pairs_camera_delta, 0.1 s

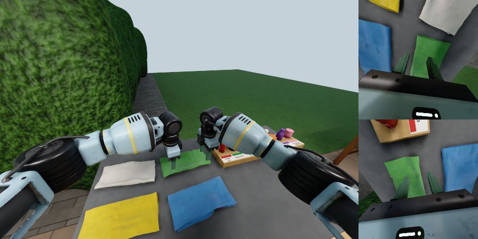R 127 168 591, -1 86 52, 32 49 -81, 46. L -36 191 543, -1 85 53, -32 -51 80, 45. Base. Head 0 30. Camera 1329, 0 -87 -50

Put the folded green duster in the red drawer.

R: position x=-4 y=+23 z=+19 rotation rx=+1.5 ry=-1.1 rz=-0.1 | L: position x=+0 y=+25 z=+18 rotation rx=+0.8 ry=-0.7 rz=-0.2 | base forward=+0 left=+0 turn_left=+0.0 | head pan=-0.1 tilt=+0.1
